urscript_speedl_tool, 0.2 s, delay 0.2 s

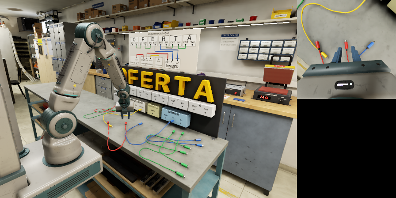R -144 439 1010, -3 90 43, 100 0 6, 30. Base. Camera 1363, 1 29 96, 100 -2 0

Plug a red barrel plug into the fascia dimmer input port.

speedl(in_tool([0.000, 0.000, 0.000, 0.01, 0.01, -0.01]), a=5)
rq_move(185)
set_base([0.000, 0.000, 0.00])
